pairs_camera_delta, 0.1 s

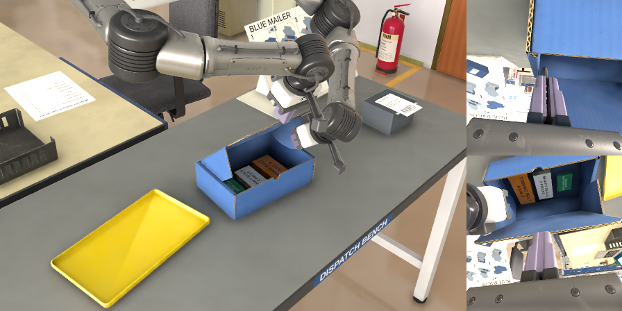R 109 -92 1103, -24 53 81, -81 36 -47, 0. L 165 -38 1282, -42 21 88, -85 26 -47, 2. Base. Camera 1648, -2 -81 -58

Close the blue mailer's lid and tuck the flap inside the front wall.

R: position x=-1 y=+0 z=+2 rotation rx=+0.1 ry=+0.0 rz=+0.0 | L: position x=+0 y=+0 z=+0 rotation rx=+0.2 ry=-0.2 rz=+0.2 grip=-1 | base forward=+0 left=+0 turn_left=+0.0
